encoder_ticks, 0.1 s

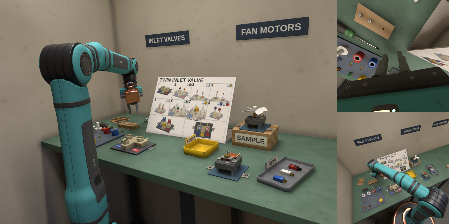R joints -32 -5 105 -1 80 163, 525 288 112, 0 -1 -100, 76 -65 1, 26. Camera -300 -704 411, 72 65 -24, 66 -75 -7
1683,1994,3237,2041,2960,3903,26

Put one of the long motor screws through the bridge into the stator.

1632,2049,3190,2044,2949,3905,26
